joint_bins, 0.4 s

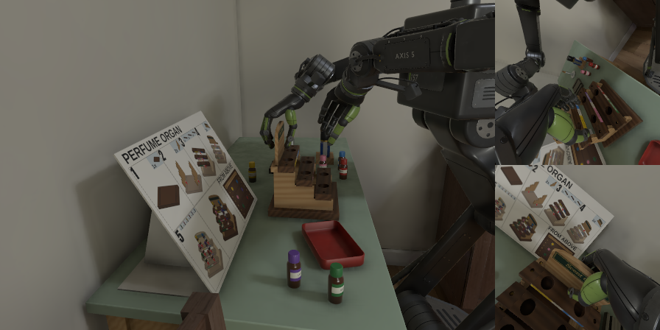R joints 69 27 -77 117 35 -95 88, 470 -34 951, 4 10 -99, 99 -10 3, 26, tips 15 26 125, 21 67 126, 4 66 125, -13 66 122, -28 67 109. L joints 92 58 -96 132 95 -41 -48, 355 77 992, 39 -17 -90, 33 94 -3, 53, tips 15 -13 125, 21 -81 126, 4 -80 125, -12 -81 122, -27 -83 109. Torso joints 431. Base. Camera 594 846 1185, -4 -95 -31, -100 5 -4

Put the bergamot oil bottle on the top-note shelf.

143 126 138 130 146 116 126 65 128 128 128 128 128 128 128 128 128 128 128 128 128 128 128 128 128 128 128 128 128 128 139 128 128 128 128 128 128 128 128 128 128 128 128 128 128 128 128 128 128 128
